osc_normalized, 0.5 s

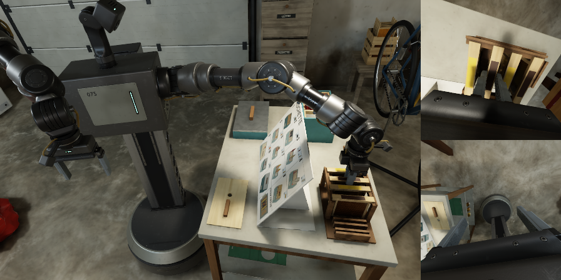R 457 -10 310, 0 0 -100, 0 -100 0, 110. L 415 804 115, 0 0 -100, 97 -23 0, 19. Base. Camera 1011 381 846, -77 -3 -64, 4 99 -10

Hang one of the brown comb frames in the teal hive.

[0.000, 0.000, 0.000, 0.000, 0.000, 0.000, -1.00, 0.000, -0.001, 0.213, 0.000, 0.000, 0.000, 0.99, 0.000, 0.000, 0.000]
